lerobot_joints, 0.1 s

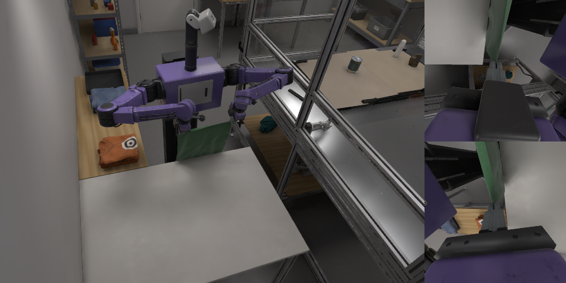R joints 105 54 90 131 83 118 -46, 293 -139 269, -31 2 -95, 95 -7 -31, 2. L joints 112 52 83 126 -15 -119 21, 313 144 280, -32 2 -95, -95 7 32, 2. Torso joints 757. Base. Camera 1357 -528 1329, -63 34 -70, 41 91 7
{"right_j1.pos": 104.5, "right_j2.pos": 54.0, "right_j3.pos": 90.0, "right_j4.pos": 131.2, "right_j5.pos": 82.8, "right_j6.pos": 117.7, "right_j7.pos": -46.3, "right_grip.pos": 2, "left_j1.pos": 112.3, "left_j2.pos": 51.5, "left_j3.pos": 83.0, "left_j4.pos": 126.3, "left_j5.pos": -14.9, "left_j6.pos": -118.6, "left_j7.pos": 21.1, "left_grip.pos": 2, "t1.pos": 756.8, "forward.pos": 0.0, "left.pos": 0.0, "turn_left.pos": 0.0}

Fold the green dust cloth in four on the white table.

{"right_j1.pos": 105.5, "right_j2.pos": 54.5, "right_j3.pos": 89.6, "right_j4.pos": 130.8, "right_j5.pos": 80.1, "right_j6.pos": 117.0, "right_j7.pos": -44.1, "right_grip.pos": 0, "left_j1.pos": 111.0, "left_j2.pos": 49.2, "left_j3.pos": 84.2, "left_j4.pos": 122.7, "left_j5.pos": -19.0, "left_j6.pos": -119.6, "left_j7.pos": 17.4, "left_grip.pos": 0, "t1.pos": 757.4, "forward.pos": 0.0, "left.pos": 0.0, "turn_left.pos": 0.0}
